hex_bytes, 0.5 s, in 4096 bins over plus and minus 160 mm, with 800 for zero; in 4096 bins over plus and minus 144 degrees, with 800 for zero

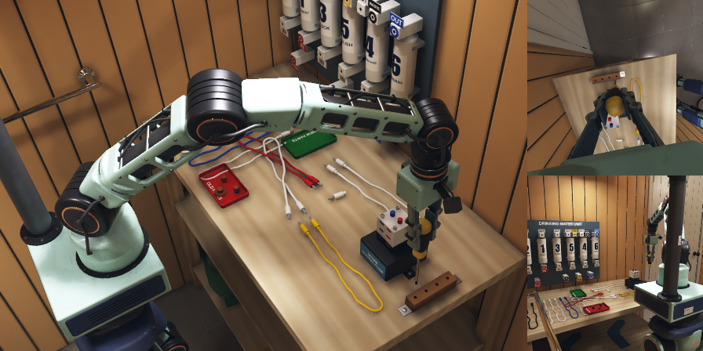R 222 955 774, 3 100 0, -83 2 -56, 28. Base. Camera 2037, -6 70 71, 100 9 0

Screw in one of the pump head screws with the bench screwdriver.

4074E93CC7F47F25F4FFF800800800
